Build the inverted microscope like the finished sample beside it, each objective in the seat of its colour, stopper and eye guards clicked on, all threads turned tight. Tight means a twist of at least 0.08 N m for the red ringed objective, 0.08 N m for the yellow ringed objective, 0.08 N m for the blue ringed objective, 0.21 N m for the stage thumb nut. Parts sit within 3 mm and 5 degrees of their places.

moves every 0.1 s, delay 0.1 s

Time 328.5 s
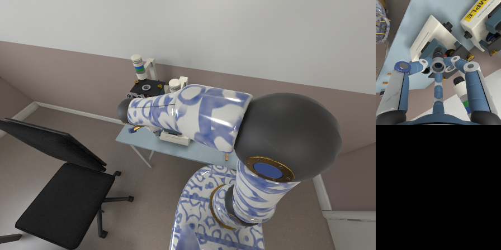C556 R468619340513588546505453588027t500478646i518510646m482511645e523530272

R501503502
R502507504
R501507504
R501506504
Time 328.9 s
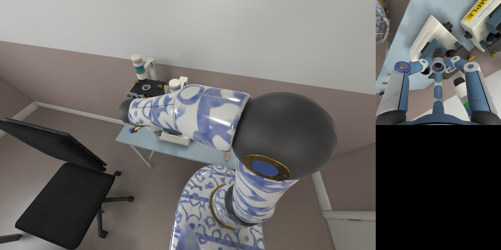C556 R468621341513588546505453588027t500478646i518510646m481510645e522530273

hold
Rt500520490i477486486m523487486
Rt500522488i474485483m526485483
Rt500524487i472483481m529484481
hold
R501504502
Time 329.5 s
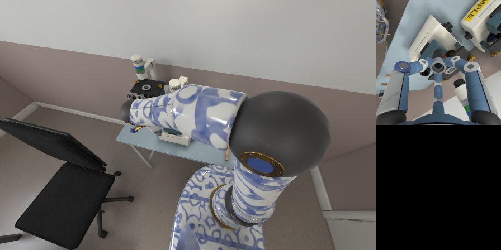C556 R468622342512588547505452588026t500479645i518510646m482511645e522530274

R502505503
R502505503
R502505503499500499500
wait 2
R501502502
R500501501t500518492i478486487m522487487
